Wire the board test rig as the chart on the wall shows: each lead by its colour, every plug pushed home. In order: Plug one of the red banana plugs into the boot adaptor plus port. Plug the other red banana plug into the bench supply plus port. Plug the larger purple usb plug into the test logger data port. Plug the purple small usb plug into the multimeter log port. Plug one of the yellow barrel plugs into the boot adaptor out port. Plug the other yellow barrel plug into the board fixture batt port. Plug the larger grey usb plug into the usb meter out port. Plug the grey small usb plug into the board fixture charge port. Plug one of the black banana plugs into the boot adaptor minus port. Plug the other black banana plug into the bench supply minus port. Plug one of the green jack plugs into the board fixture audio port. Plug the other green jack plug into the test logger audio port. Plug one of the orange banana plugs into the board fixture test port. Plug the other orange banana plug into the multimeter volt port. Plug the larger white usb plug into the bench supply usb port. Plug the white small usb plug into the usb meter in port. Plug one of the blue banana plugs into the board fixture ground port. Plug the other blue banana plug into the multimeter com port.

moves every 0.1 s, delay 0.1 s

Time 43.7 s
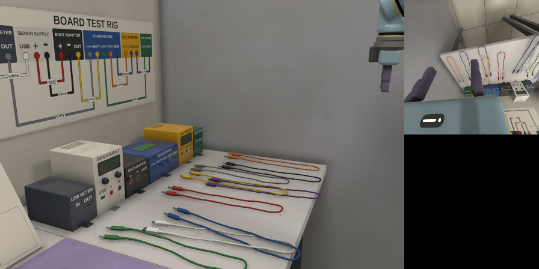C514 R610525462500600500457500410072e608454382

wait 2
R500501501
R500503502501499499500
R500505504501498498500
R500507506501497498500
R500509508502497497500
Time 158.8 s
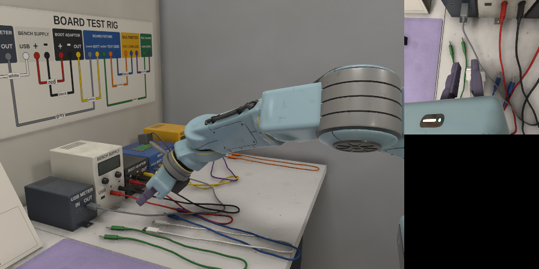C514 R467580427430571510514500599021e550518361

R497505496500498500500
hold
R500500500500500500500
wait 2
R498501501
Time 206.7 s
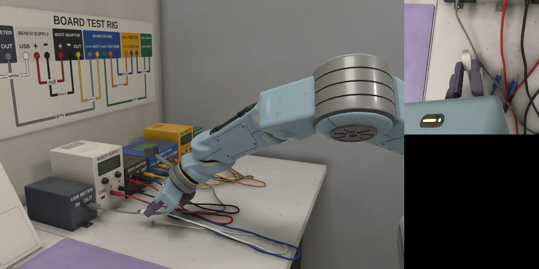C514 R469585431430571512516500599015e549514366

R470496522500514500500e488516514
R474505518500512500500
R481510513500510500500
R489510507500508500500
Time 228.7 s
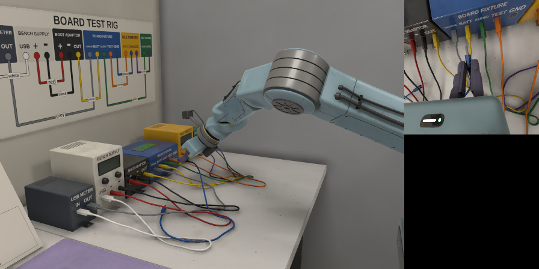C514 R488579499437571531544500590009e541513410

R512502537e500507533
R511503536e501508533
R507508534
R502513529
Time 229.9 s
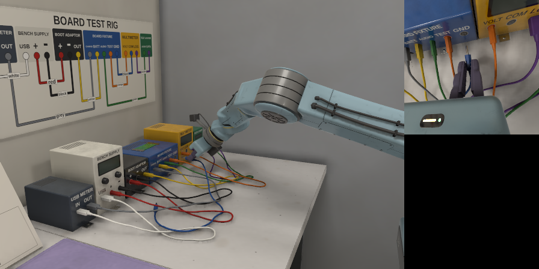C514 R491586521437571531544500590009e541522430

hold
R495500502
R490500504
R490500505
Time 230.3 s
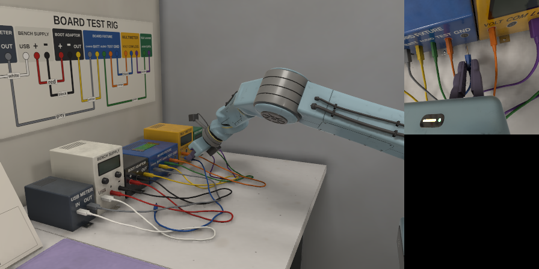C514 R489586522437571531544500590009e541523431

R492500504
R493500504
R493500504
R493500504
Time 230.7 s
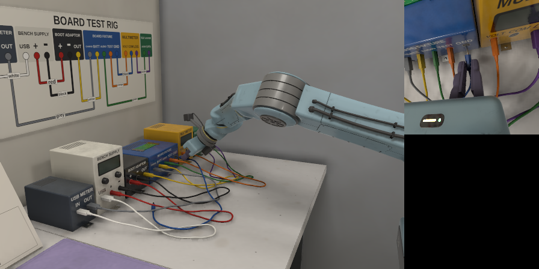C514 R486586523437571531544500590009e541525433

R491500504
R487500505
R484500506
R484499506
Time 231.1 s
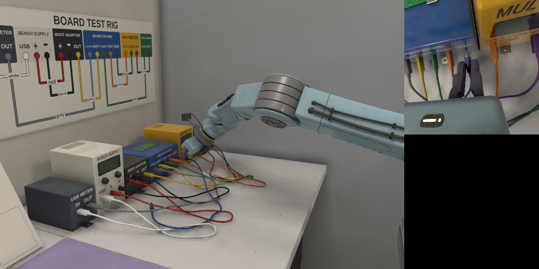C514 R484586524438572530543500590011e541526435

R485499506
hold
hold
hold
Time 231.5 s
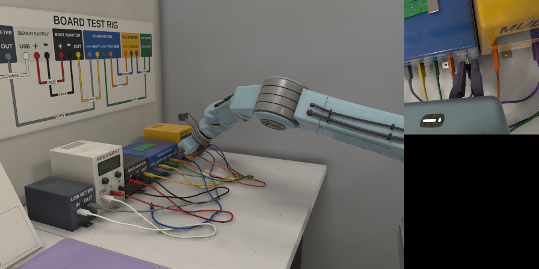C514 R482586525438572530543500590010e541528437

hold
R491499503
R489499504
hold
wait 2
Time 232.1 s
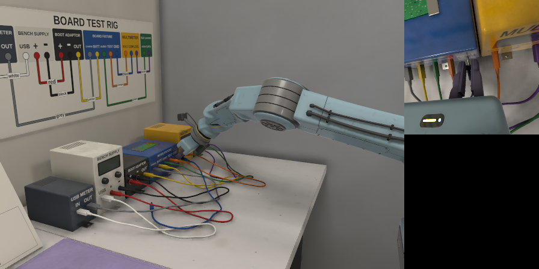C514 R481586526438573530543500590009e541528437

hold
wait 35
R501498499501504502500
R511496495501508502500
R524492490501510501500e496486474
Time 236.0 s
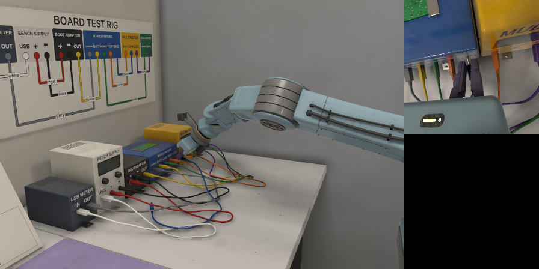C514 R481586526438572532545500589009e541527436

R530489489500511500500e497484471
R525501492500511500500
R517517496500512500500
R509526499500511500500
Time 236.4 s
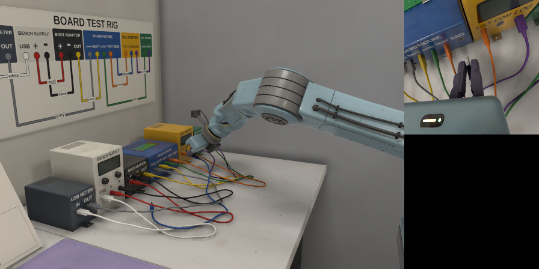C514 R493585522444571543561500580009e539524424

R503525499500509500500
R501519500500506499500
R500512500
R500505500500500500500
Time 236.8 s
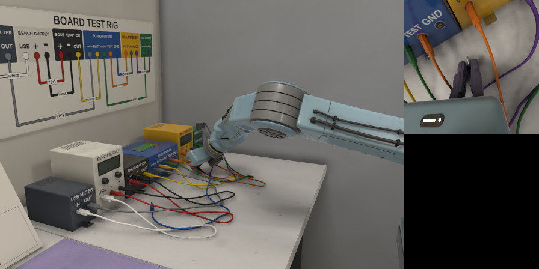C514 R495594521449571549569500572009e537529422

R500503500500500500510
R500503500500500500508
hold
R500499500
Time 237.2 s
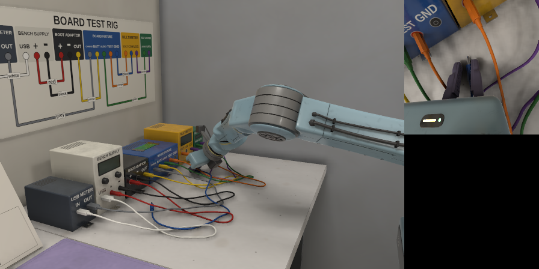C514 R494595522449571549569500572018e537530422

hold
hold
R501500501
hold
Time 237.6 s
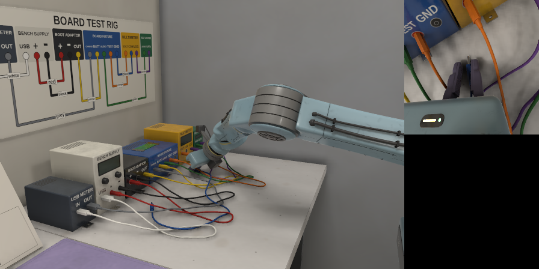C514 R494595522449571549569500572018e537530422

hold
hold
R503500497500500500503
R506500495
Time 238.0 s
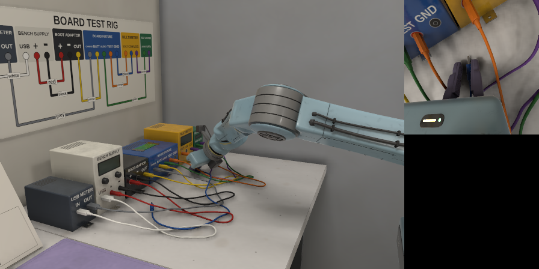C514 R495595522449571549569500572018e537529422

R508500494
R507501494
R505500496
R502500499
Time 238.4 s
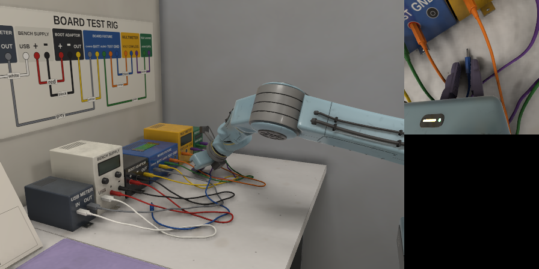C514 R498595519449571549569500572021e537528419

hold
hold
hold
hold
R500500500500500500479
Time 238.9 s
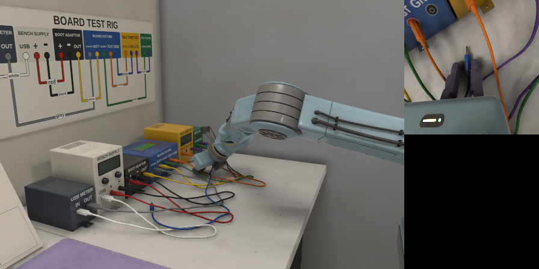C514 R498595519449571549569500572021e537528419

hold
hold
hold
hold
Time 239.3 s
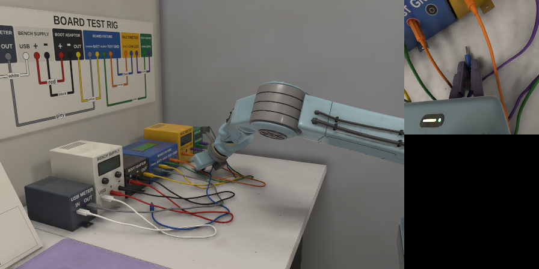C514 R498595519449571549569500572010e537528419

hold
hold
hold
R501492500e501496498
R501484499500498500500e502491498
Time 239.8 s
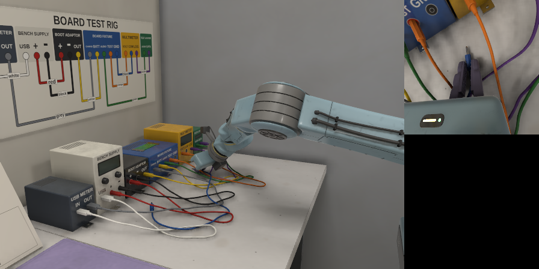C514 R498594519449571549569500572009e537528419

R500481499500492500500
R497483500500487500500
R492486502500485500500
R487490503500485500500
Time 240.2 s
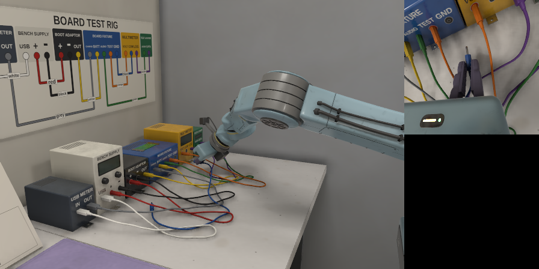C514 R497587519443571542559500581009e539523421

R485497504499487500500
R487500504500490500500
R492501503500494500500
R495501502
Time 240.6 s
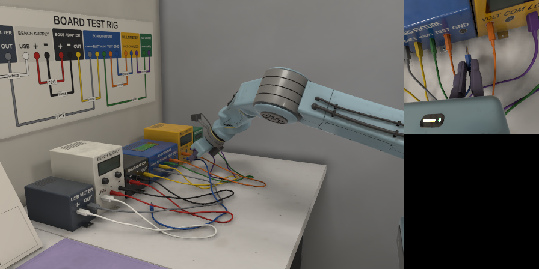C514 R491586520437571531543500590009e541522430

hold
hold
hold
hold
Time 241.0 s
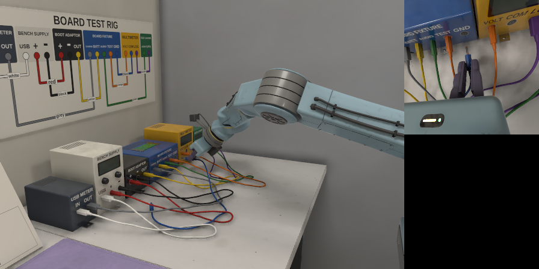C514 R491586521436571530543500590009e541523430

hold
R495500502500499500500
R490500504
R490501504
R492500504
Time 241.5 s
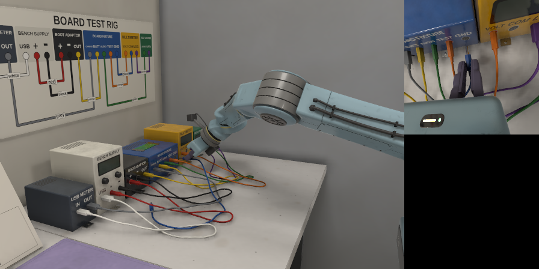C514 R488586522436571530542500591009e541524432

R494500504
R495500503
R496500502
R496500501
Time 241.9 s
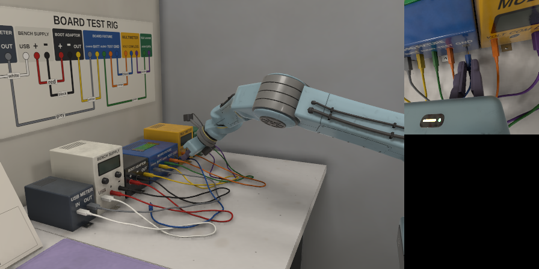C514 R485586523436571530542500591009e541526434

R498500501
hold
hold
hold
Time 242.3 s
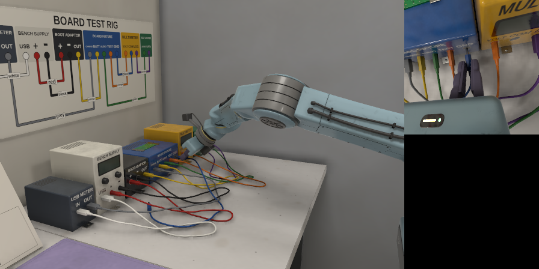C514 R485586524436571530542500591009e541526434

R497500501
R493500503
R491501504
R490501504
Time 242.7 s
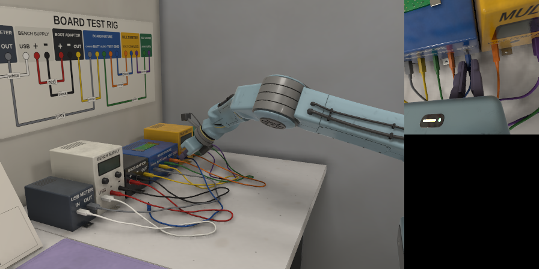C514 R483586524436571530542500591009e541527435

R490500504
R488500505
hold
hold
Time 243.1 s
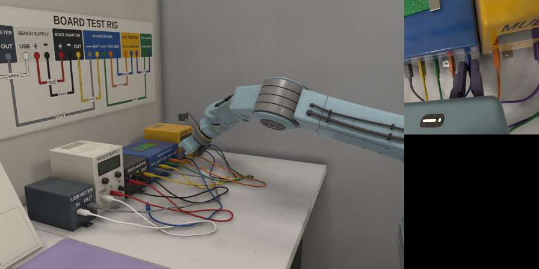C514 R482586525437572529542500591009e541528437

hold
hold
R499501500500500500500
hold
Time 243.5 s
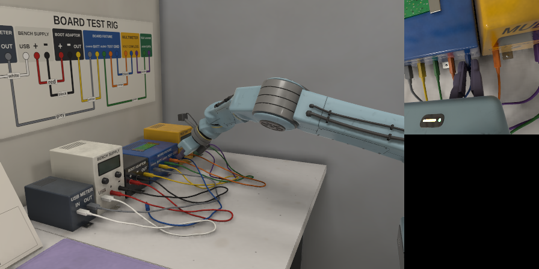C514 R482586525437572529542500591009e541528436

hold
hold
R500500500
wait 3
R500500500500500500510
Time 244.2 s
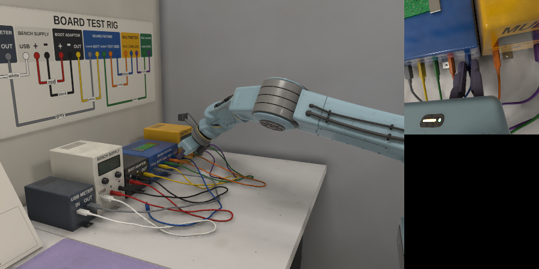C514 R482586525437572529542500591009e541528436

R500500500500500500507
hold
hold
R500499500
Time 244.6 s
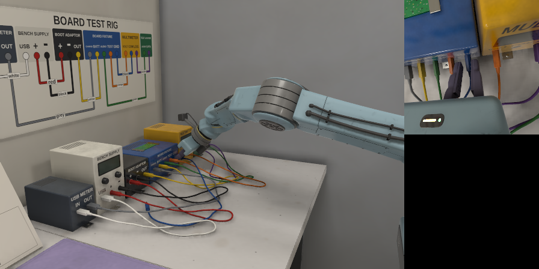C514 R482586525437572529542500591017e541528436

R503494499500500501500
R507487496
R511482487
R511481477500501500504
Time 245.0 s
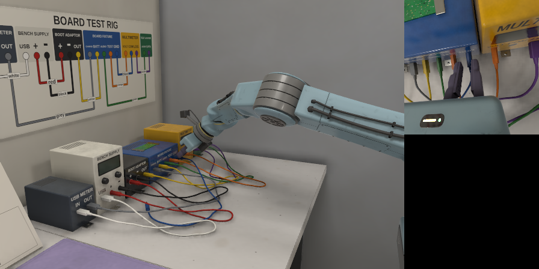C514 R484583524436571529542500591016e541525435

R505486464500506500500
R497494455500512500500
R492499450500515500500
R492501451500515500500e496502440
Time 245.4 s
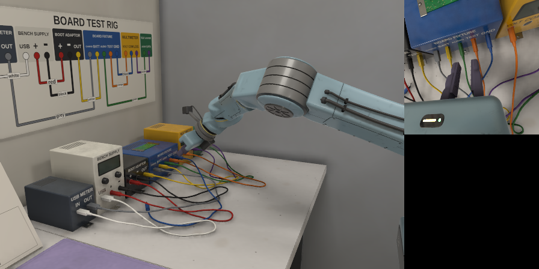C514 R484578505441571538555501584021e540516412

R492501452501515500500e499504441
R491502451501515500500e502505445
R491501451500515500500e505505448
R491501452500514499500e506509451
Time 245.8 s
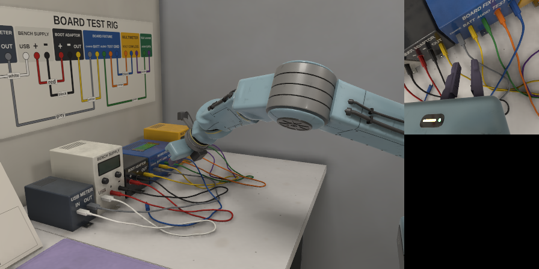C514 R481578484451571551572500569021e540518388

R492500455500513499500e507513454
R492501456500513500500
R492501457500513500500
R492501457500513500500e506532462
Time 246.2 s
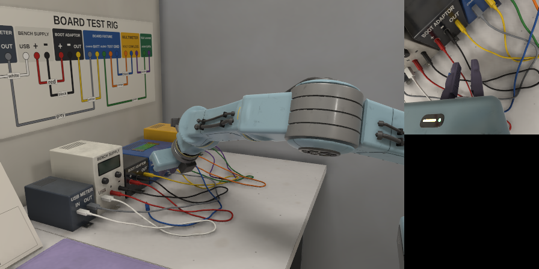C514 R477578464462571559584500554021e543525369

R492501455500514500500e507536464
R492501453500515500500
R492501456500514500500
R492504463500513500500
